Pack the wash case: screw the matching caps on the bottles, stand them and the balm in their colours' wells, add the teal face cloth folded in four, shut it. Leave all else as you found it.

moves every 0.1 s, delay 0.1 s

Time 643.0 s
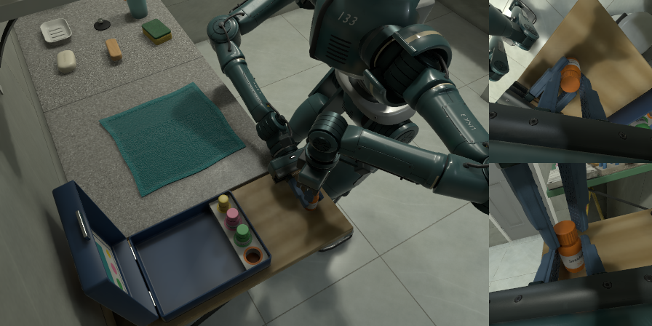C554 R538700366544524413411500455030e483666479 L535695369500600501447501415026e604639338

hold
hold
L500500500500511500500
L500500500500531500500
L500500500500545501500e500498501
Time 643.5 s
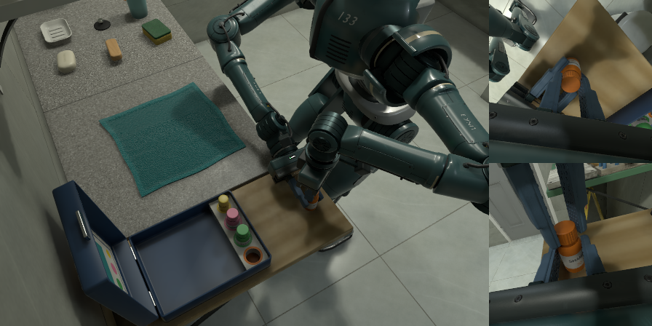C554 R538700366544524413411500455030e483666479 L535695369500600501438501422025e604639338

L500500500500550501500
L499500500500551501500
L499501500500550500500
L499500500500551500500
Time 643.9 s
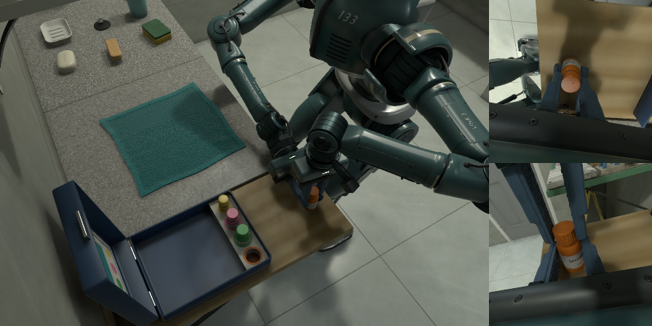C554 R538700366544524413411500455030e483666479 L535695369500600500401500483025e604638338

L499500500500550501500
L499500500500551501500
L499500500500551501500
Re500502500 L499500500500551501500e501498501
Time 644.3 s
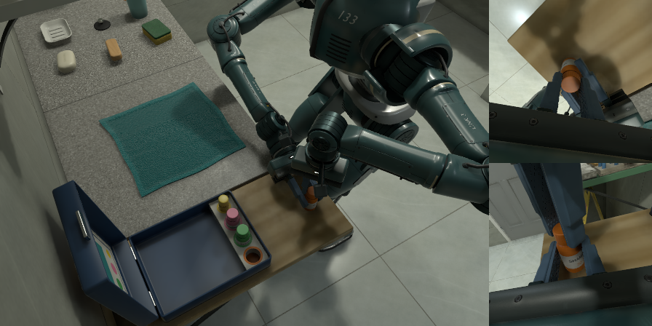C554 R537701366544524413411500455030e483666479 L535695369500600500415500553025e604639338

L499500500501551501500
L499500500501546501500
L499500500500538500500
L499500500500530500500
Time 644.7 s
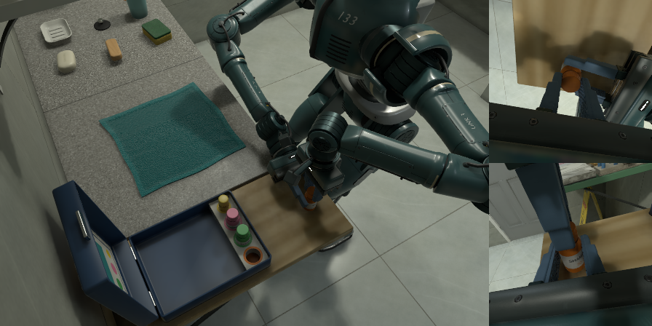C554 R537701366543524413410500456030e483665479 L535695369500600500468500595026e604639338

L500500501500523500500
L500500501500515500500
hold
L500500500
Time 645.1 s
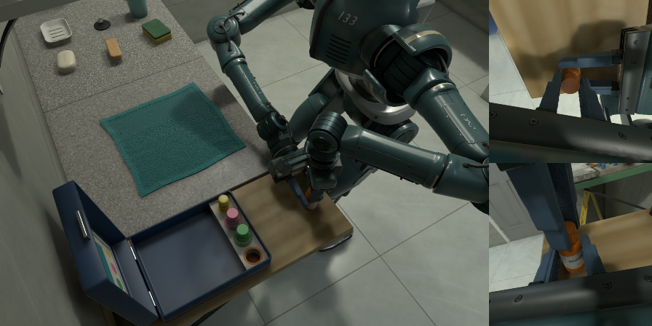C554 R538701366543524413410500456030e483665478 L535695369500600500495500600025e604639338

hold
hold
R501500500500498501516
hold
R500500500500499500500
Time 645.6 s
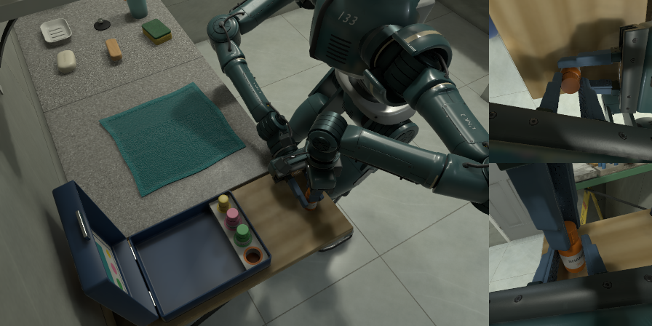C554 R538701366544524414411500455041e483666479 L535695369500600500496500600025e604639338

hold
R499499503 L500497500500498500500
R497498507 L500492500500495500500
R492497515 L500483500500490500500
